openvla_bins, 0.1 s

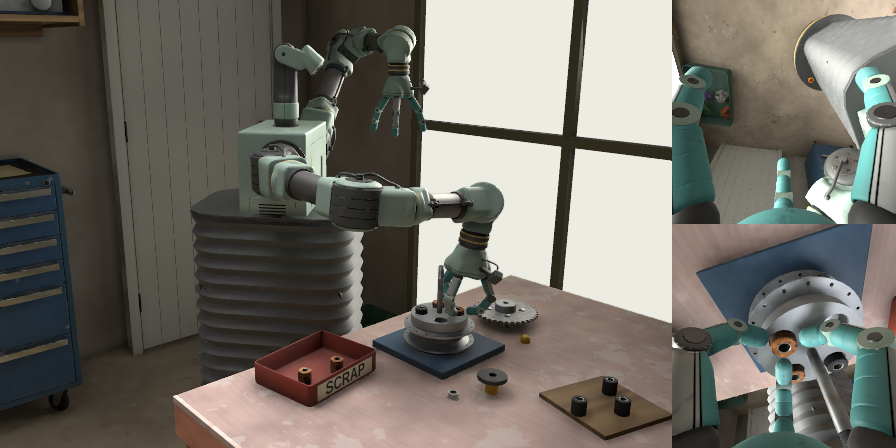R 255 186 1424, -16 95 27, -98 -17 3, 34, tips 0 -25 132, 22 12 133, -21 12 132. L 176 -275 1942, 0 97 26, -17 26 -95, 142, tips 0 82 147, 71 -41 147, -71 -41 147. Base. Camera 636, 0 -97 -26

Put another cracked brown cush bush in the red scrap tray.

128 128 128 128 128 128 58 128 130 128 126 127 128 130 127 128 128 128 128 128 128 128 255 128 128 128 128 128 128 128 128 128 128 128 128
